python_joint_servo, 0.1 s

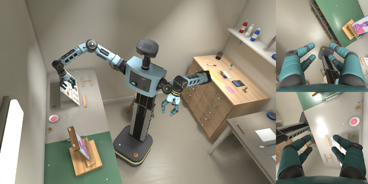R joints -24 125 -2 77 140 -83 43, 413 -503 467, -14 21 -97, 51 -82 -25, 54, tips 19 -35 131, 19 35 131, -19 35 131, -19 -36 131. L joints 32 131 4 119 -45 87 -51, 340 333 676, 31 0 -95, 26 -96 8, 36, tips 19 26 131, 19 -26 131, -19 -26 131, -19 26 131. Torso joints 917. Base. Camera 1151 463 1589, -65 -29 -70, -51 85 12
right.servo_j([-0.414, 2.178, -0.035, 1.341, 2.436, -1.452, 0.754])
right.gripper.move(0.054)
right.move_thumb(0.019, -0.035, 0.131)
right.move_index(0.019, 0.035, 0.131)
right.move_middle(-0.019, 0.035, 0.131)
right.move_ring(-0.019, -0.036, 0.131)
left.servo_j([0.557, 2.288, 0.065, 2.075, -0.793, 1.514, -0.884])
left.gripper.move(0.036)
left.move_thumb(0.019, 0.026, 0.131)
left.move_index(0.019, -0.026, 0.131)
left.move_middle(-0.019, -0.026, 0.131)
left.move_ring(-0.019, 0.026, 0.131)
torso.move(0.917)
base.move(0.000, 0.000, 0.000)

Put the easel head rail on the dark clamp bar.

right.servo_j([-0.426, 2.185, -0.026, 1.338, 2.440, -1.451, 0.758])
right.move_thumb(0.019, -0.036, 0.131)
right.move_index(0.019, 0.036, 0.131)
right.move_ring(-0.019, -0.035, 0.131)
left.servo_j([0.550, 2.286, 0.062, 2.068, -0.798, 1.511, -0.889])
left.move_index(0.019, -0.027, 0.131)
left.move_middle(-0.019, -0.026, 0.132)
base.move(-0.027, -0.008, -0.074)
